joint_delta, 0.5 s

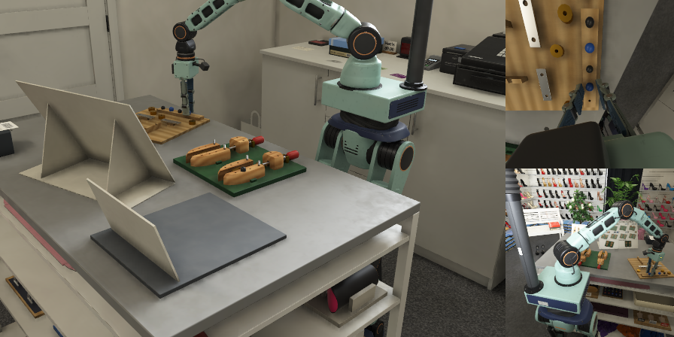R joints 48 55 -13 72 13 54 -7, 377 -507 45, 0 0 -100, -84 -55 0, 31. Torso joints 429. Base. Camera 1461 1073 638, -61 -68 -40, -75 66 1

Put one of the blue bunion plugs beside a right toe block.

R500500500501500500500478 B500500500
